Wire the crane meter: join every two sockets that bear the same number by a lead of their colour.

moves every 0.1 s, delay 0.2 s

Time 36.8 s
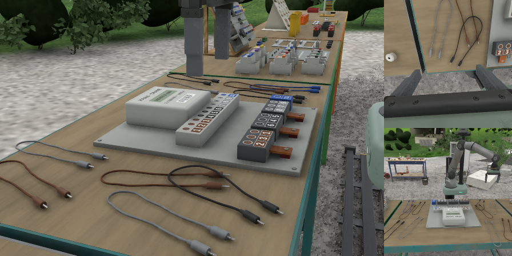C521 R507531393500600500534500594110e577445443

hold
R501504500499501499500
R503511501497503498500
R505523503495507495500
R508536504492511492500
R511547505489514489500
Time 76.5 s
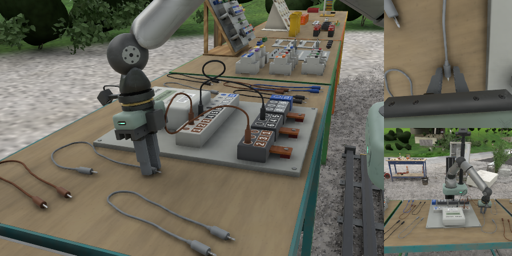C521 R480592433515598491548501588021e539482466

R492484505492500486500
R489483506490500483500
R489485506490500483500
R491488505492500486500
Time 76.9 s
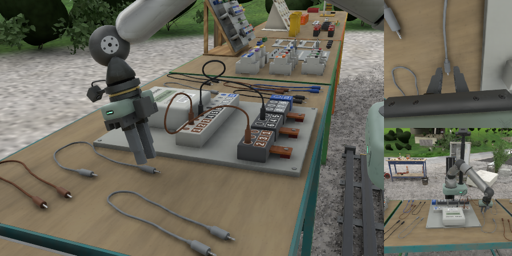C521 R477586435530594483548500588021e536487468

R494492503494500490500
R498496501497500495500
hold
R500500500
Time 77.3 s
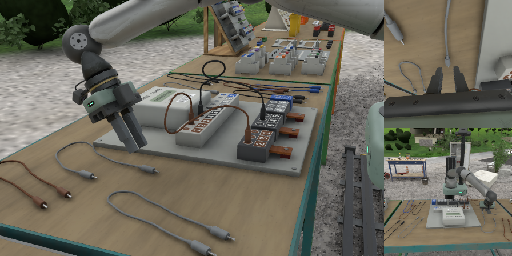C521 R473581437547584474548500588021e530502468

hold
hold
hold
hold
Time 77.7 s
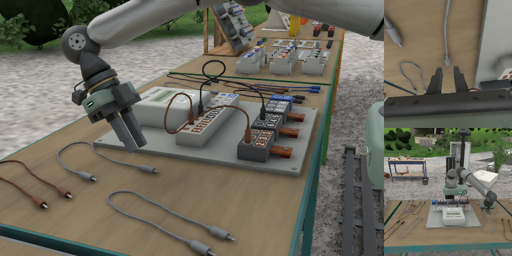C521 R473581437547584474548500588021e530503468

hold
hold
hold
hold
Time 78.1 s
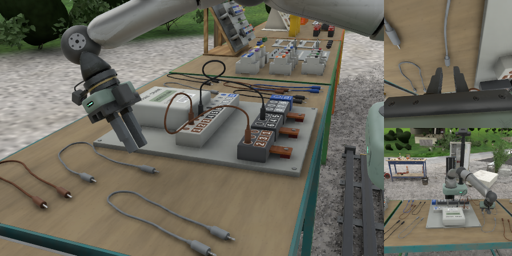C521 R473581437547584474548500588021e530503468

hold
hold
hold
hold
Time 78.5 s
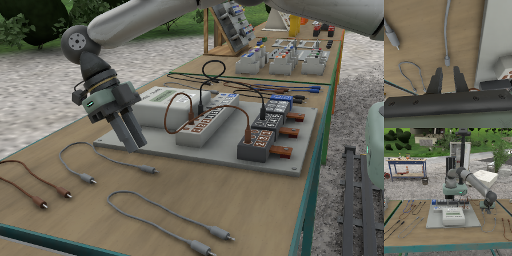C521 R473581437547584474548500588021e530503468

hold
hold
R502503498499500498500
R505508497498500496500
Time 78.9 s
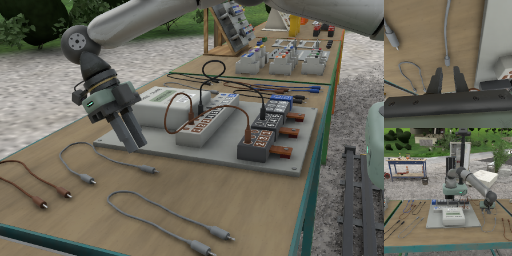C521 R473581437547584474548500588021e530503468

R507513495497501494500
R508516494496502494500
R507517495497501495500
R505514497498501496500
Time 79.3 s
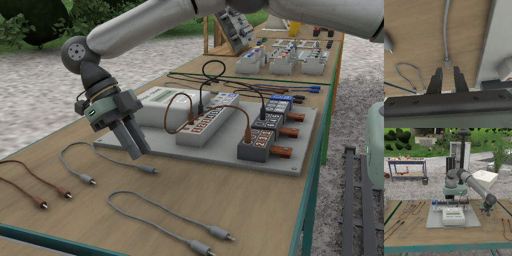C521 R476586435553580470549500587021e528507468

R503510498
R500506500
hold
R500501500500500500479
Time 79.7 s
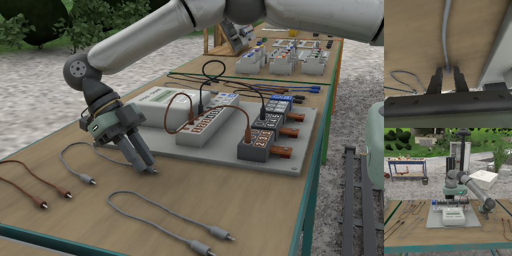C521 R477591434556576468550500587021e527512468

hold
hold
hold
R500499500
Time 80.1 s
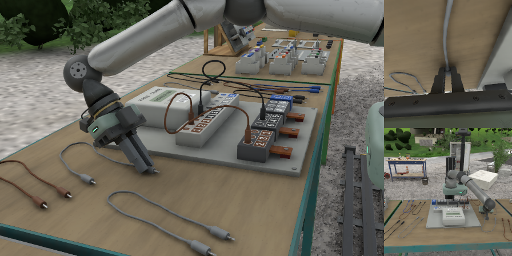C521 R477591434556576468550500586011e527513468

R500496500
R500490500501500501500
R500480500504501502500
R499469501507502503500e507472501
R498458502511503505500
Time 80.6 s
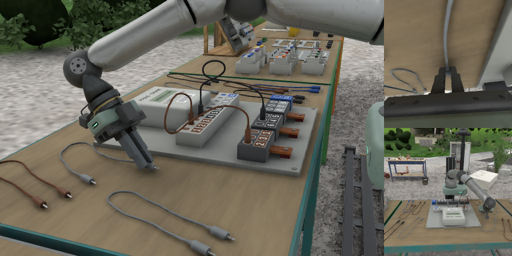C521 R477588434555577469550499586010e528511468

R498451503514503507500
R498447503515502510500
R498447504515501512500
R500447509515500514500
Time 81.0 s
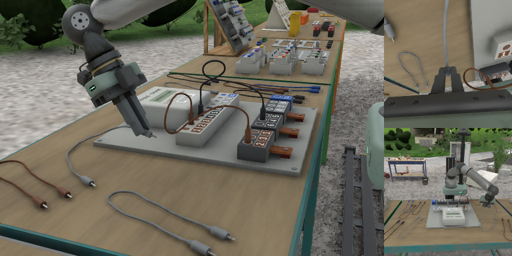C521 R477569435546587481555489583010e533494467

R503450514514499516500
R509462524512497517500
R514476534511495518500e547452507
R519491543509494519500e551457511
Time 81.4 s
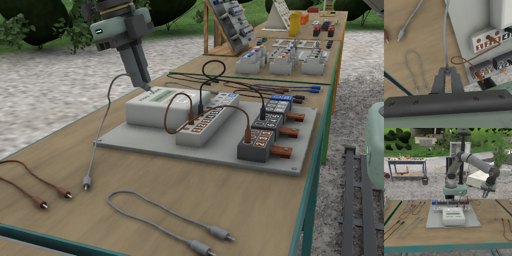C521 R477547440524597501557485581010e546471462

R523503546508494518500e551463509
R523510545507494517500
R522512544506493517500
R523512545505492517500
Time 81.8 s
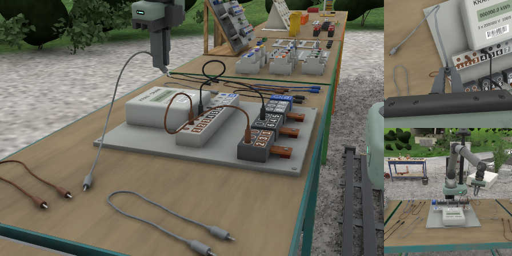C521 R485544459495599515554490584010e567452466

R524512546505491517500
R524512546504491517500
R524512546504490517500
R524511546504489517500
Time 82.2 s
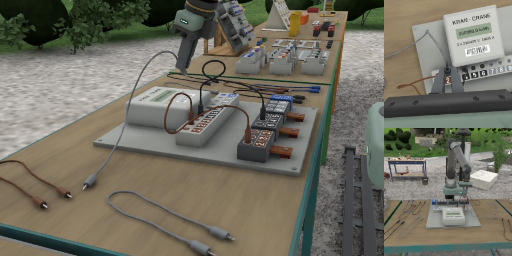C521 R495550480467593519544497590010e585442467

R524511545504489517500
R524512545504488516500
R524514543504488515500e502506527
R522521539504489513500e493512533
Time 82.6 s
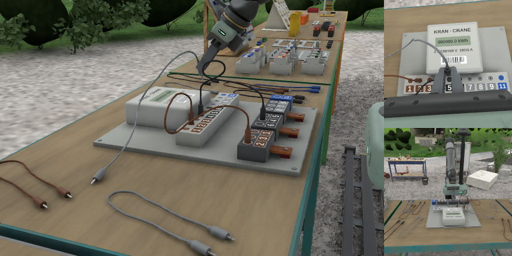C521 R506555500442580516528501596010e595440470

R518527532504490511500e488518541
R513530525503493508500e486521540
R508529515501496505500e485520533
R503520507500498502500
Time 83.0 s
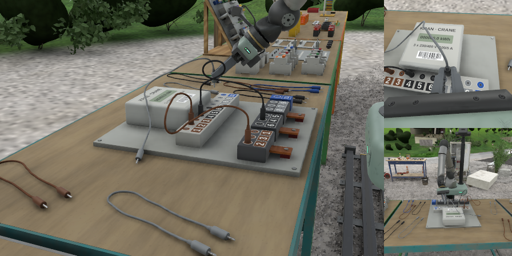C521 R515565517426567509512500599010e593445485

R501511503
hold
hold
hold
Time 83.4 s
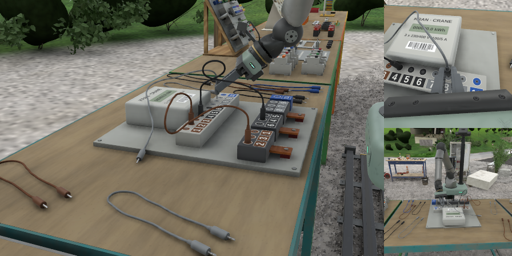C521 R516573520424565507509500600010e588451496

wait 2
R500501499
R500502499500500501500
R500505499
R500507500
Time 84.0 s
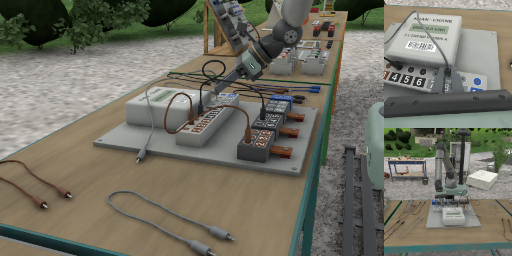C521 R516573519424565507509500600010e588451496

R500508500
R500509500
R500511500
R500512500
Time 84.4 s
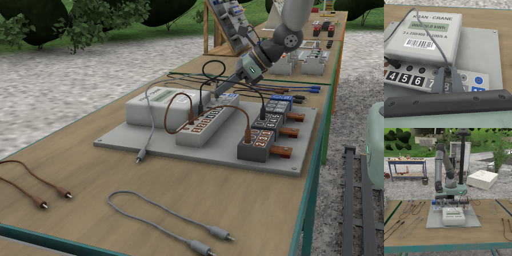C521 R516576519423564507509500600011e586453497

R500511500
hold
R500504500
R500500500
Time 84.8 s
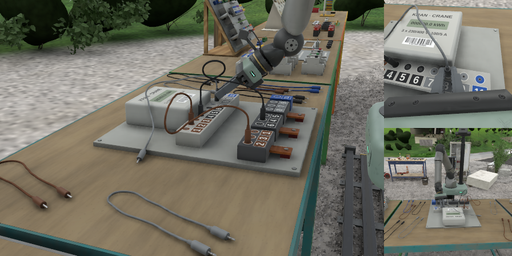C521 R516578519422563507509500600011e585455499

hold
hold
R500500500500500500510
hold
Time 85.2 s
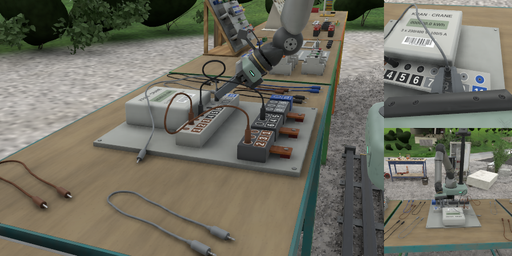C521 R516578519423564507509500600011e585455499

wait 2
R501499500
R503497500
R505493499
R505485500499502499500
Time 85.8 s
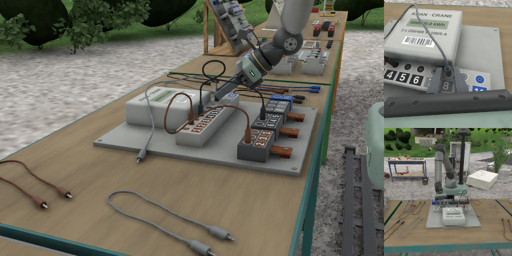C521 R516578519423564507509500600021e585454499

R503477499497504498500
R495472492494508496500
R486471484491513493500
R478476472487518491500
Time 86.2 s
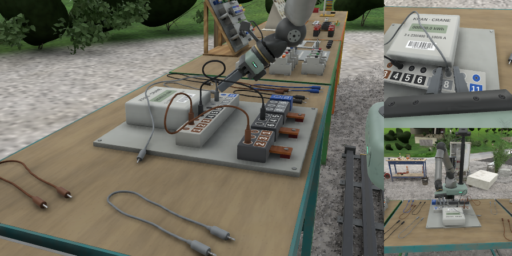C521 R518571519424565508512502599021e590449494

R474483461484523490500
R471488454481527490500
R470490449480530489500
R465490447478533488500
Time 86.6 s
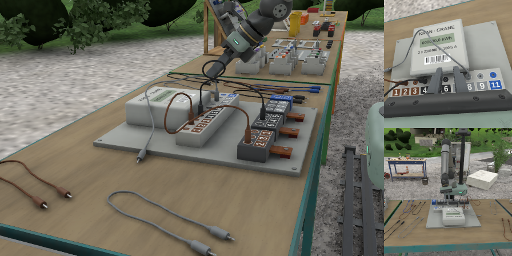C521 R510561507437576514539516590021e594442478

R460490444476534488500
R459490447476533487500
R459490449477532486500
R462497452479530485500e457523502
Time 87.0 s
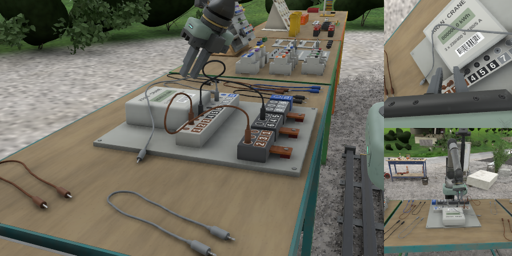C521 R495556484459590512580530552021e585442466

R465507456480528484500
R473524466482524486500
R482539474486518488500
R491548486491511492500
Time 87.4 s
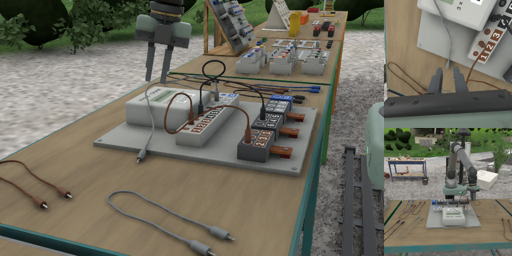C521 R478555462484599494599516500021e566452465

R496548494495506496500
R499536498497503498500
R500523499
R500511501
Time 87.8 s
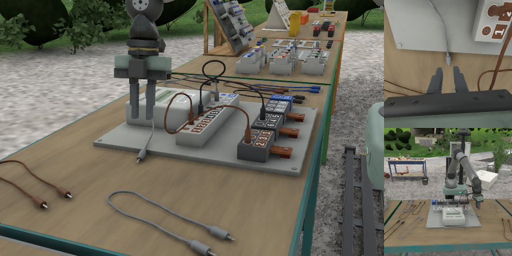C521 R473574454495598482598501480021e551466467

hold
hold
hold
R499506497495500501500
